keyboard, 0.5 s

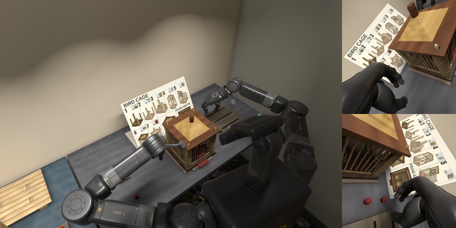R 211 881 960, 1 99 13, -100 0 8, 27, tips 15 26 124, 23 68 126, 6 68 125, -10 40 66, -21 39 59. L -63 829 620, 0 100 2, 4 2 -100, 27, tips 14 -26 124, 24 -68 125, 7 -68 126, -10 -40 66, -21 -39 60. Base. Camera 1013, -1 68 73, 100 2 0

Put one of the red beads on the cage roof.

R> a27 f39 w7 i3 q15 x1 L> a73 f60 s76 k1 e11
